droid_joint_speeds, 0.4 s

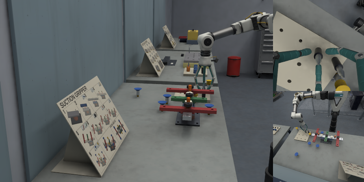R joints 82 87 -99 102 -95 73 106, 388 -471 68, -1 0 -100, 1 100 0, 39, tips 0 -26 199, 22 13 199, -23 13 199. Torso joints 446. Base. Camera 455 1519 603, 17 -95 -27, -98 -18 0

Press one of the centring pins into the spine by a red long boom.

[-0.03, -0.02, -0.01, -0.02, -0.01, -0.05, 0.00, 0.78, 0.000, 0.000, 0.000, 0.000, 0.000, 0.000, 0.000, 0.000, 0.000, 0.000, 0.000, 0.000, 0.000]
